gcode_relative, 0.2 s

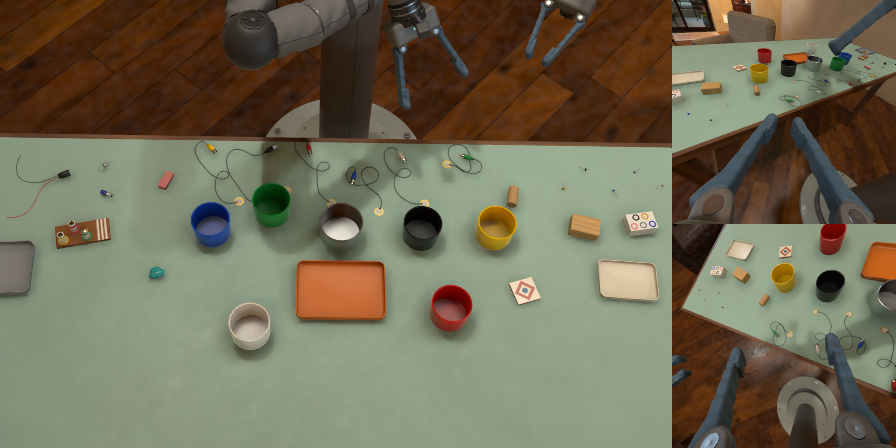R 433 -49 1002, 56 14 -81, 6 -99 -13, 124. L 424 228 943, 45 -79 -42, -88 -47 -5, 23. Camera 1294 -753 2422, -41 24 -88, 45 89 3

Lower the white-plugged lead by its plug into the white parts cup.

T1 G91 G1 X8.3 Y-10.3 Z6.4 A-2.9 B-2.8 C-0.5 S124.0
